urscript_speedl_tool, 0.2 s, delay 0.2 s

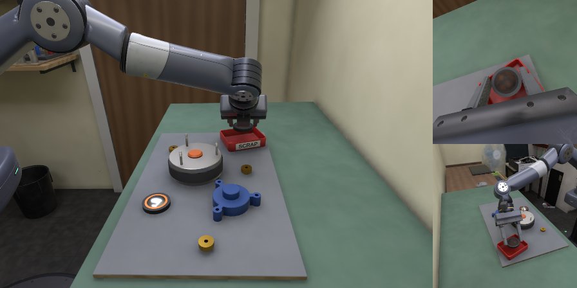R 67 296 700, 6 71 70, 100 -1 -8, 55. Camera 365, -1 46 89, 100 3 0

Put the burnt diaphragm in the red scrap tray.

speedl(in_tool([-0.050, 0.000, 0.053, 0.00, 0.00, 0.00]), a=5)
rq_move(133)
